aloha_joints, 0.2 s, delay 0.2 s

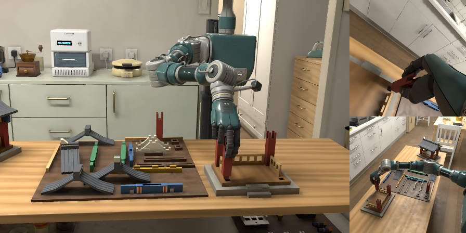R joints 80 28 -72 62 54 -67 37, 751 -149 121, -2 -1 -100, 100 -4 -2, 19, tips 15 28 124, 24 62 126, 6 63 125, -11 43 56, -22 42 51. Torso joints 638. Base. Camera 1743 -421 480, -96 12 -25, 11 99 3
[1.388, 0.486, -1.260, 1.085, 0.944, -1.177, 0.643, 0.20, 0.015, 0.028, 0.124, 0.024, 0.062, 0.126, 0.006, 0.063, 0.125, -0.011, 0.043, 0.056, -0.022, 0.042, 0.051, 0.638, 0.000, 0.000, 0.000]

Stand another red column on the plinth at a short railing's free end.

[1.371, 0.502, -1.255, 1.124, 0.943, -1.166, 0.650, 0.05, 0.017, 0.044, 0.120, 0.023, 0.054, 0.123, 0.006, 0.057, 0.123, -0.011, 0.043, 0.055, -0.022, 0.042, 0.051, 0.638, 0.000, 0.000, 0.000]
